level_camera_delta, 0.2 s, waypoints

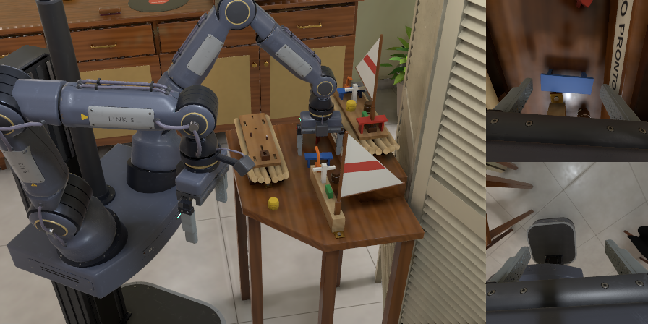R -94 686 769, 0 100 0, -42 0 -91, 110. L 184 935 1315, 0 100 0, 100 0 0, 99. Base. Camera 990, -2 59 80, 100 4 0

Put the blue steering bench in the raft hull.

R500500500500500500500 L500519500500500500500 B500500500
